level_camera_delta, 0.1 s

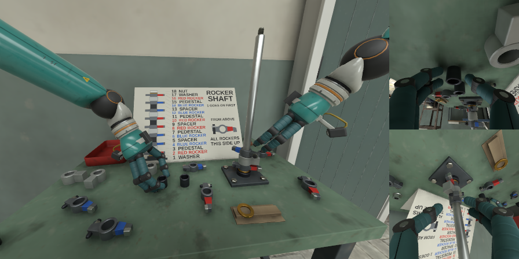R 187 132 324, -54 79 28, -56 -10 -82, 41, tips 0 -29 146, 12 25 146, -12 33 146. L -90 230 300, 52 85 -10, 18 1 98, 37, tips 0 28 145, 12 -27 146, -12 -27 147. Base. Head -6 17. Camera 253, 0 29 96, 100 0 0

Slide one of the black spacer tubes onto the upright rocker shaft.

R538486481500500500502t500497500i500503500m500496500 L500500500500500500501t500500500i500500500m500500500 B500500500
